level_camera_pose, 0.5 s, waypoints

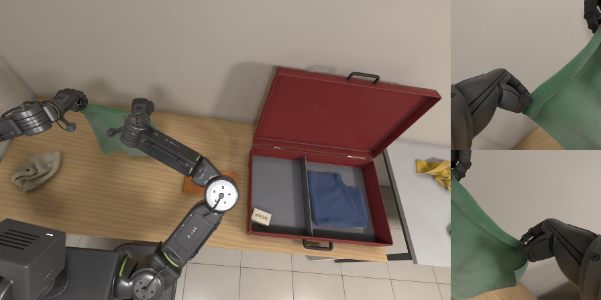R -211 714 491, -4 93 37, -10 -38 92, 0, tips 19 38 102, 21 52 106, 4 47 105, -11 42 103, -23 43 92. L -408 714 505, 8 93 37, -19 38 -91, 0, tips 14 -37 102, 14 -50 105, 3 -48 104, -11 -44 102, -23 -45 92. Base. Camera 1965, 11 89 45, 99 -12 0
R447679373496593537490462592000t500500500i500500500m500500500r500500500l500500500 L398679376508593537481538409000t500500500i500500500m500500500r500500500l500500500 B500500500

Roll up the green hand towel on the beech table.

R447666373t499523486i495478491m500493497 L398666376t503477487i503519492m500506497r500499500
